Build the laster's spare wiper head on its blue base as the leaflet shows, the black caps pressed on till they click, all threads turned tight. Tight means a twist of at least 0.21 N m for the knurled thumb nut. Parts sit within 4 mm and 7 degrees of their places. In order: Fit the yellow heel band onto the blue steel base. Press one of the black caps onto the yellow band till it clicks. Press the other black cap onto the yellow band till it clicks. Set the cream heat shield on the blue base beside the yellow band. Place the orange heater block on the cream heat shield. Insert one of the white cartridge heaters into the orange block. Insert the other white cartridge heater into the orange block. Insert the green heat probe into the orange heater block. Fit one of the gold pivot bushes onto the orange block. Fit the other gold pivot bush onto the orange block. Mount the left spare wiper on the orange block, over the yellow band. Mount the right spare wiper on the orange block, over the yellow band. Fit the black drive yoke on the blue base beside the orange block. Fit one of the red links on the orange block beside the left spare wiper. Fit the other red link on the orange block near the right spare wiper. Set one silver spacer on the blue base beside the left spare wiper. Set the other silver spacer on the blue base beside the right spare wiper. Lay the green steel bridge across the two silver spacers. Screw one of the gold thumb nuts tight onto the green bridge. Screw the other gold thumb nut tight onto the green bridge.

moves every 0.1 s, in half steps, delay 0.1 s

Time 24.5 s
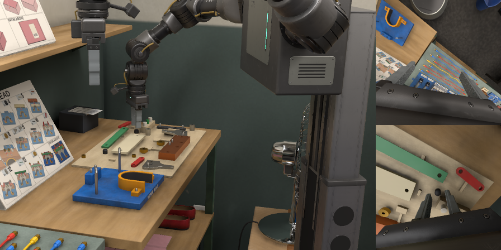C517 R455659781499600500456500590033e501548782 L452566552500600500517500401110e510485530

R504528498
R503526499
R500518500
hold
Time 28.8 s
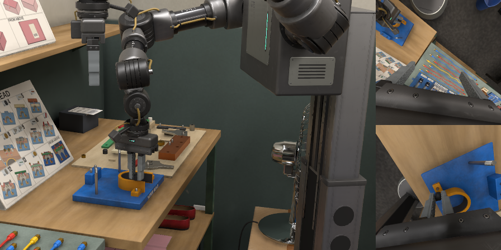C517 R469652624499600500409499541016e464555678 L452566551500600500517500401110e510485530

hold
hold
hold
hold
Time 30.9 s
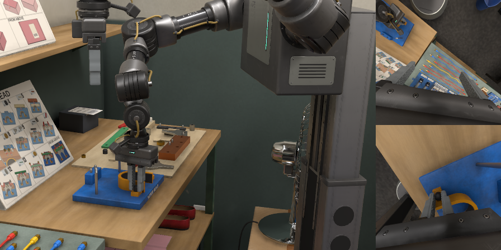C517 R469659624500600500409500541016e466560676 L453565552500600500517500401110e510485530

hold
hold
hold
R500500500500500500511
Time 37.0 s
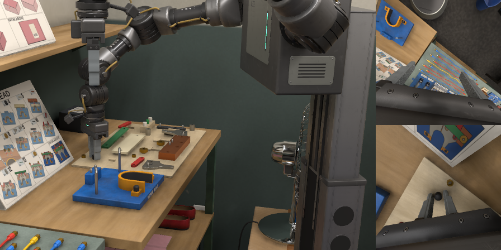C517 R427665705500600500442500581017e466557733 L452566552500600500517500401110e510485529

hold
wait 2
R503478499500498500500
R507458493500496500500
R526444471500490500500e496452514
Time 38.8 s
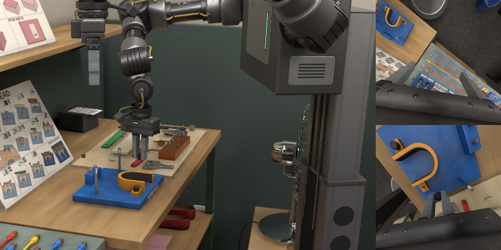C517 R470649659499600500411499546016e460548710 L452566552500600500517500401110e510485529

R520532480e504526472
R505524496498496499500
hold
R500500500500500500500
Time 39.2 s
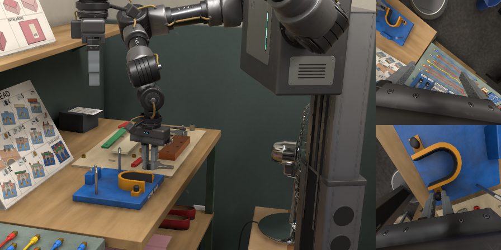C517 R476654652500600500409500541016e460553702 L452566551500600500517500401110e510485529

hold
R501500498
R500502500
R500506500
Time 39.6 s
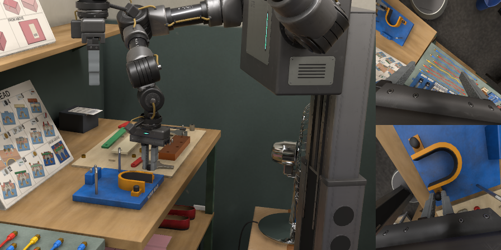C517 R476654652500600500409500541016e460553702 L452566552500600500517500401110e510485530

R501510503
R502512501
R502512501
R501510498
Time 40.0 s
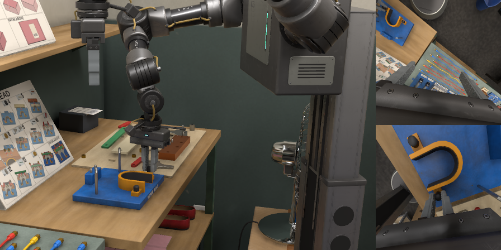C517 R476656653500600500409500541016e461555702 L452566552500600500517500401110e510485530

R500510500
R500510500
R499510502
R500512500
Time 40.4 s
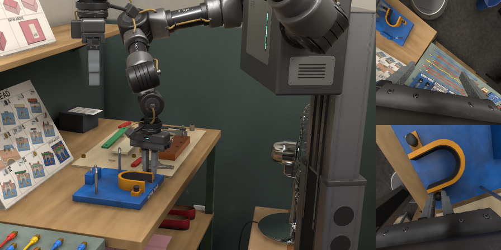C517 R476658653500600500409500541016e461556702 L452566552500600500517500401110e510485529

R500512500
R501512498
R501512498
hold
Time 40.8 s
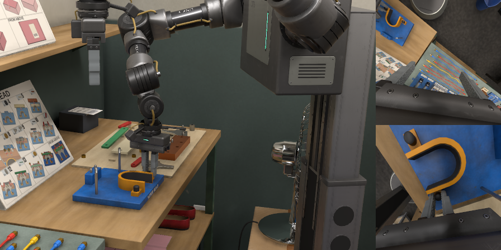C517 R476659653500600500409500541016e461557702 L452565552500600500517500401110e510485529

hold
R501506498
R501500498
hold
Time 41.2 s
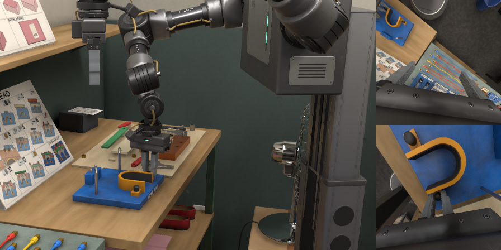C517 R476659653499600500409499541016e461557702 L452566552500600500517500401110e510485529

hold
hold
R501500498500500500511
hold
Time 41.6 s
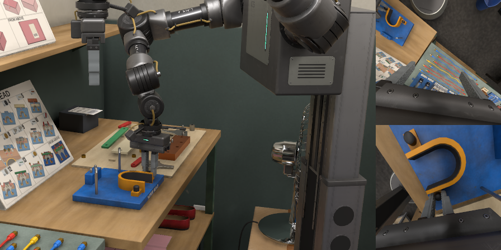C517 R476659653499600500409499541016e461557702 L452566552500600500517500401110e510485530

hold
hold
hold
hold
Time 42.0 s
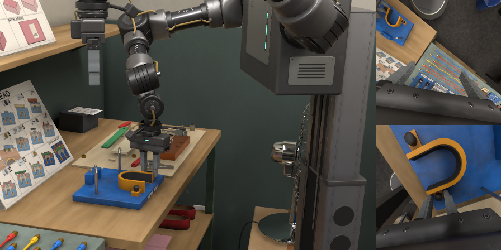C517 R476659652500600500409499541027e461557702 L452566551500600500517500401110e510485529

R499472502
R496444510
R483432541500498500500
R473446580500494500500
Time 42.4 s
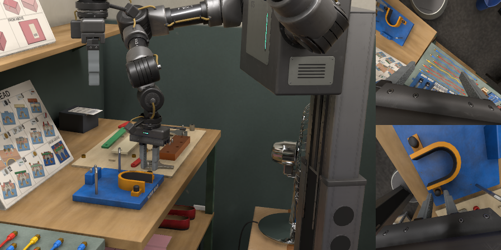C517 R476652653499600500409499541027e460553703 L452566552500600500517500401110e510485530

R461470613500492500500
R456494628498490499540e518472628
R453508633501490498540
R451508632500490500540
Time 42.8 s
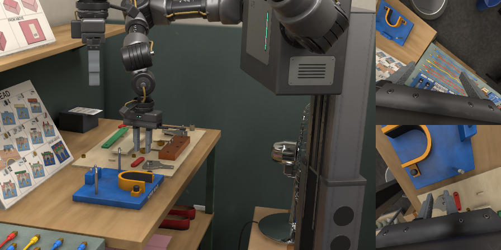C517 R468647676500600500407500536029e462546723 L452566552500600500517500401110e510485529

R454506632500488500538
R454506632500488500500
R453508633500490500500
R453510633500490500500e554502589
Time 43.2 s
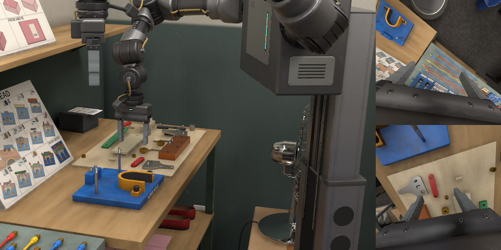C517 R459649701500600500404500528075e470543747 L452566551500600500517500401110e510485529

R457516622500490500500e549508572
R462526608502492501500
R475538572
R487544535502498501500
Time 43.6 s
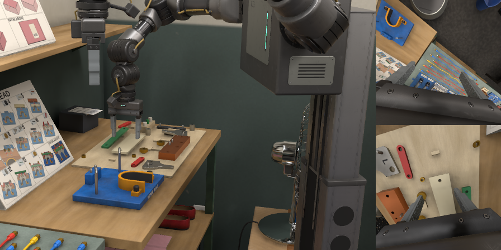C517 R450653725500600500403500523075e479544762 L452566552500600500517500401110e510485529

R496532510
hold
hold
hold
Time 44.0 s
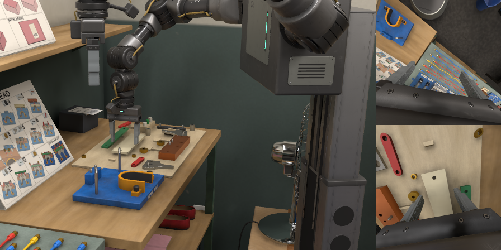C517 R450658727500600500402500522075e480547762 L452566552500600500517500401110e510485529

hold
R501514498
R501526498
R501530498
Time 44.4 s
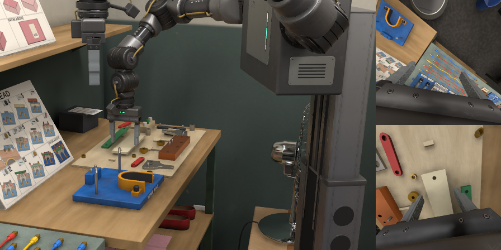C517 R450660727500600500402500522075e480548762 L452566552500600500517500401110e510485530

R500522500
R501512498
hold
R500500500
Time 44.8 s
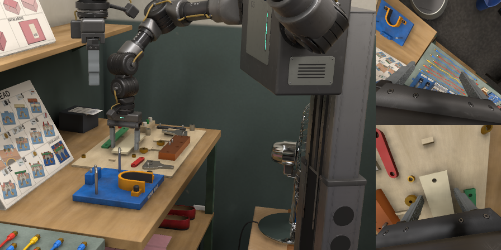C517 R450663727500600500402500522075e479551760 L452566552500600500517500401110e510485530

R500500500500500500460
R500500500500500500460
R500500500500500500460
R500500500500500500460
R500500500500500500460
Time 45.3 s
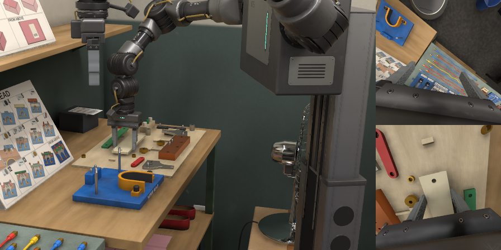C517 R450664727500600500402500522058e479551760 L452566552500600500517500401110e510485530

R500500500500500500490
R500500500500500500490
R500500500500500500490
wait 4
R501476498
R500452493
R498426470
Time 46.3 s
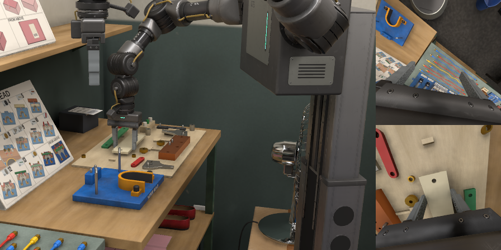C517 R450662727500600500402500522057e479550761 L452566552500600500517500401110e510485530

R498414444
R494420409
R492438386501502498500e450468430
R491456369e442480408
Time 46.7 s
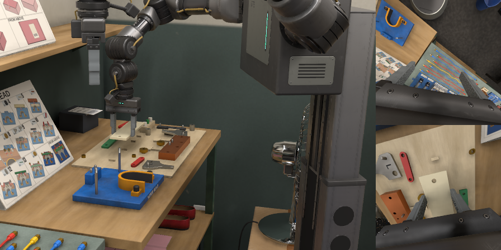C517 R449647717499600500403499522057e477542759 L452565552500600500517500401110e510485530

R491464366e444484398
R492470364e453488396
R492472364e457492389
R495474366500502500500e463494386
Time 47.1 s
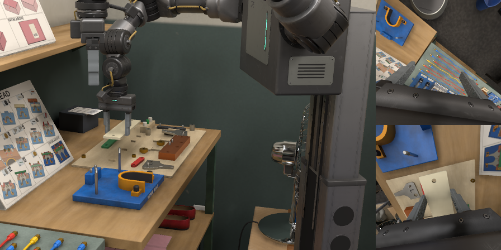C517 R447640691500600500403500523057e466539740 L452566552500600500517500401110e510484529

R492472367e470490384
R491470366
R491472366
R491470366
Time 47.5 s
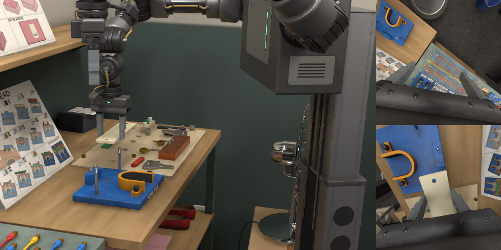C517 R446635665500600500403500524057e460538717 L452566552500600500517500401110e510485529

R492476367
R495504385
R496534410500502500500
R497550448
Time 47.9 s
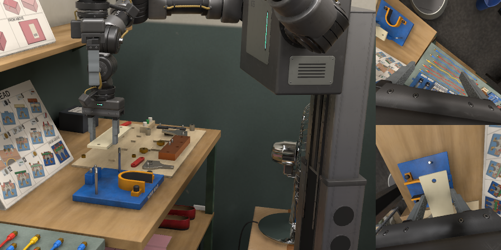C517 R444631639500600500403500524057e460537692 L452566552500600500517500401110e510484529

R497546479
R498528499
hold
hold
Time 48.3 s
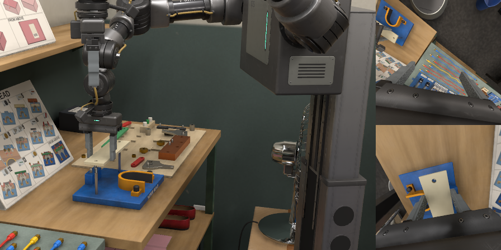C517 R443640632501600500403501525057e461544684 L452566551500600500517500401110e510485529

R502500501502500501500
hold
hold
R500500500
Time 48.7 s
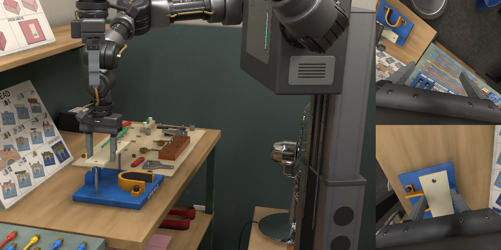C517 R443640632500600500403500525057e461544684 L452566552500600500517500401110e510485529

R500504500
R502508501
R502510501
R500508500
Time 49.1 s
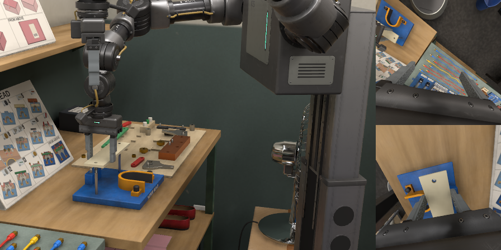C517 R443641632500600500403500525057e461545683 L452566552500600500517500401110e510485529

R500508500
R500508500
R502510501
hold
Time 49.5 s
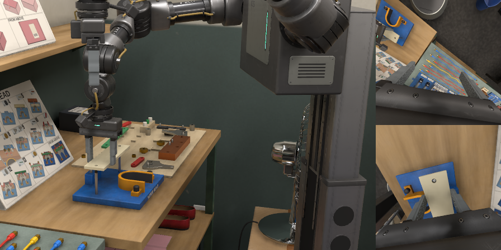C517 R443643632500600500403500525057e462546683 L452566552500600500517500401110e510485529

hold
R499500502
hold
hold
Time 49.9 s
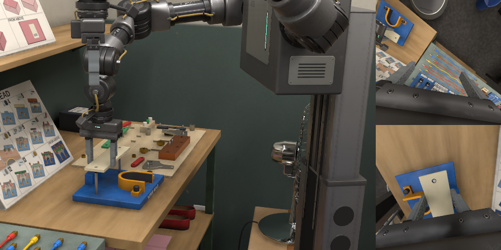C517 R443644632500600500403500525057e462547683 L452566552500600500517500401110e510485529

R502510501
R502522501
R502532501
R500534500
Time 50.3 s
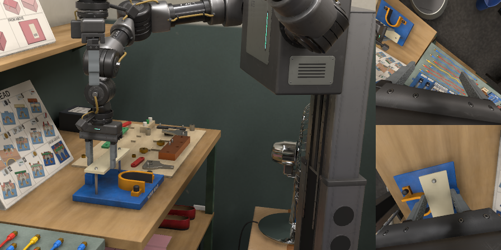C517 R443646633500600500403500525057e462548683 L452566552500600500517500401110e510485529

R500534500
R500534500
R500534500
R500534500
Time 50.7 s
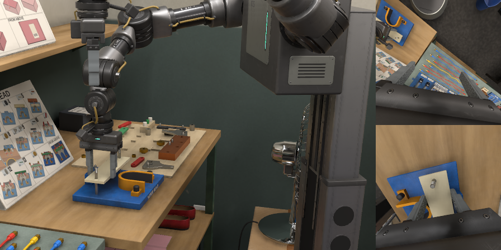C517 R443653633500600500403500525057e463553681 L452566552500600500517500401110e510485529

R502534501
R500530500
R502524501
R500516500
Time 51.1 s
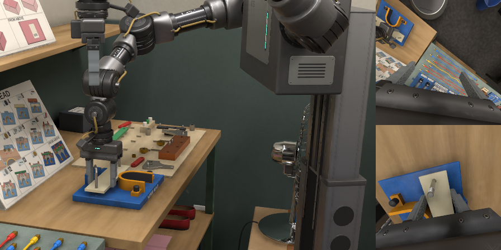C517 R443660633500600500403500525057e465558679 L452566552500600500517500401110e510485529

hold
hold
hold
hold
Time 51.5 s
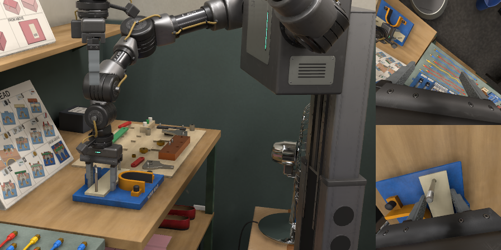C517 R443662633500600500403500525057e465559678 L452566552500600500517500401110e510485529

R500500500
hold
hold
hold
R500500500500500500511
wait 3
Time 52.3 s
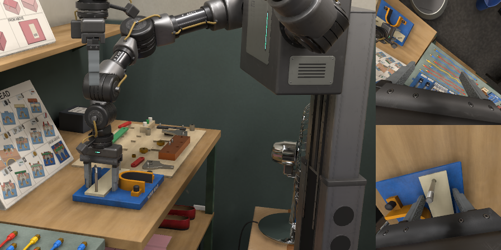C517 R443662632500600500403500525068e465559679 L452566552500600500517500401110e510485529

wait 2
R502476501
R502448501
R504416509
R513402525
